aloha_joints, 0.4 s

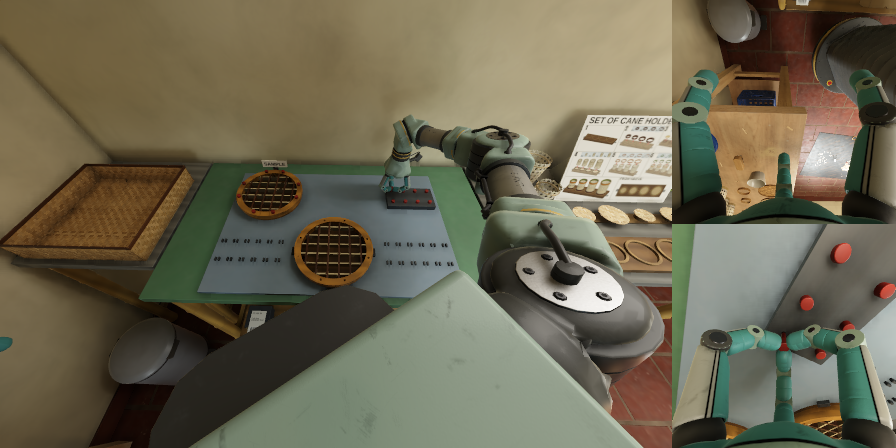R joints 69 57 -86 58 -118 86 7, 519 -537 43, 0 0 -100, -85 53 -1, 8, tips 0 -12 132, 10 6 132, -10 6 132. L joints 114 77 -95 120 -123 129 -93, 359 401 317, 0 0 -100, 0 -100 0, 142, tips 0 82 147, 71 -41 147, -71 -41 147. Torso joints 418. Base. Head -30 53. Camera 90 -38 645, 52 -31 -80, -51 -86 0
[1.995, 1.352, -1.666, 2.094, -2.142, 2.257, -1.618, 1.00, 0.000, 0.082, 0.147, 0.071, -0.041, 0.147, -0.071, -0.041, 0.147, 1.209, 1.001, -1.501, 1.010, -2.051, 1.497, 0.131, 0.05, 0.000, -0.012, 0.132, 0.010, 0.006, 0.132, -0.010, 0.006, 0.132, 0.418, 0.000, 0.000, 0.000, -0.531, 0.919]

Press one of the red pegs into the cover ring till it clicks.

[1.995, 1.352, -1.667, 2.093, -2.142, 2.257, -1.619, 1.00, 0.000, 0.082, 0.147, 0.071, -0.041, 0.147, -0.071, -0.041, 0.147, 1.256, 1.044, -1.515, 1.446, -2.179, 1.589, 0.498, 0.00, 0.000, 0.002, 0.121, -0.008, -0.005, 0.115, 0.008, -0.004, 0.115, 0.418, 0.000, 0.000, 0.001, -0.530, 0.919]
